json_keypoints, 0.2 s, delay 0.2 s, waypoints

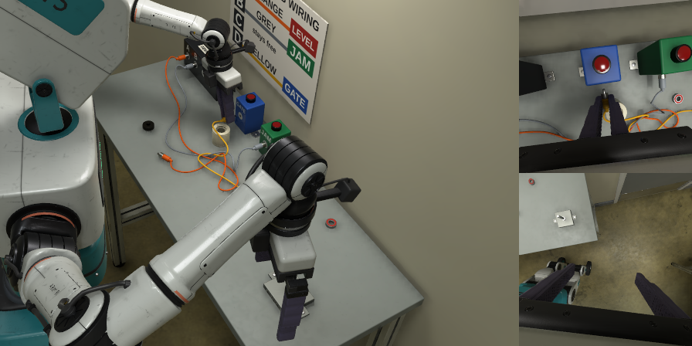R 383 -386 1273, 0 0 -100, 0 -100 0, 128. L 484 416 923, 15 -6 -99, 32 -94 11, 14. Base. Camera 181 -892 2062, 21 67 -71, 97 -22 8
{"right": {"points": [383.3, -385.7, 1392.6, 383.5, -311.5, 1272.7, 383.4, -459.5, 1272.5]}, "left": {"points": [466.4, 423.4, 1041.9, 489.3, 400.3, 925.1, 478.4, 431.9, 921.6]}, "base": [0.0, 0.0, 0.000]}

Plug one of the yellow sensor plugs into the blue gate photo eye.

{"left": {"points": [478.4, 427.7, 1036.8, 499.1, 411.0, 919.4, 492.8, 429.8, 917.3]}, "base": [0.3, 0.2, -0.001]}
